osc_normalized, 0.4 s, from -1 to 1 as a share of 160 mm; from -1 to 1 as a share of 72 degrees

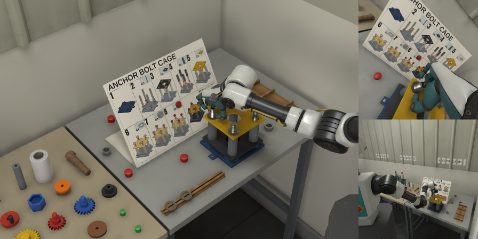R 526 -561 140, 1 -2 -100, 85 -52 2, 30, tips 15 15 107, 16 78 108, 6 42 68, -10 42 61, -21 39 57. Base. Camera 261 690 1237, 22 -72 -66, -96 -27 -2

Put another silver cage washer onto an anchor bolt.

[-0.006, -0.001, 0.035, 0.000, 0.000, 0.000, 0.38, 0.004, 0.006, 0.004, -0.005, -0.006, 0.000, 0.001, 0.005, 0.036, 0.000, 0.000, 0.016, -0.001, -0.002, 0.012, 0.000, 0.000, 0.000]
